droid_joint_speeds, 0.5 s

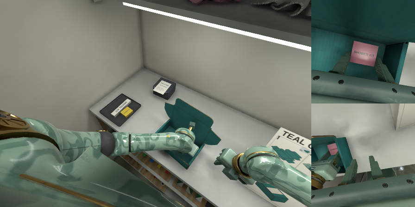R joints 52 39 -87 113 69 -81 115, 358 -104 975, 17 21 -96, -22 -94 -24, 30. L joints 24 13 -60 84 34 -82 69, 414 46 873, 36 -8 -93, -21 -98 0, 59. Torso joints 517. Base. Camera 89 39 1550, 56 32 -76, 50 -87 0

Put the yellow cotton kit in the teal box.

[0.00, 0.00, 0.00, 0.00, 0.00, 0.00, 0.00, 0.72, -0.01, 0.01, 0.00, 0.00, -0.01, 0.03, -0.01, 0.33, 0.000, 0.000, 0.000, 0.000]
